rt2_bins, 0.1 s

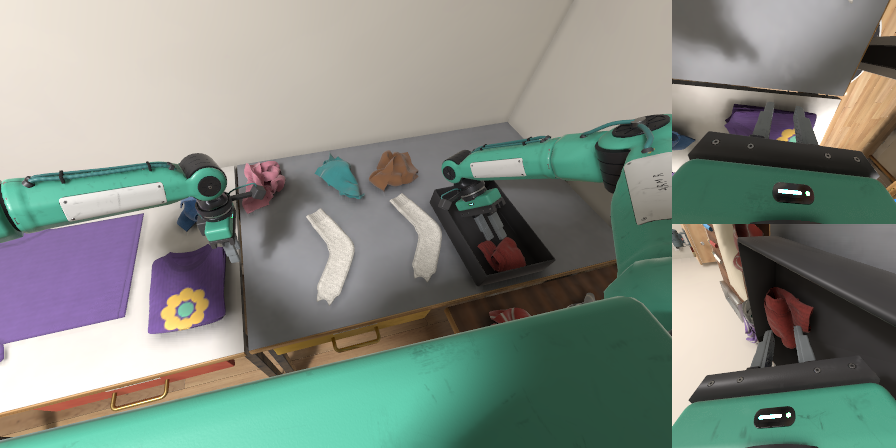R 464 -530 858, -75 -34 -57, 52 24 -82, 30. L 516 144 921, -20 -1 -98, -98 -3 20, 30. Base. Head -12 54. Camera 128 -16 1511, 57 -12 -81, -21 -98 0

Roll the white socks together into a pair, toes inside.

0 129 129 132 130 123 127 186 128 128 128 128 128 128 185 128 128 128 128 128
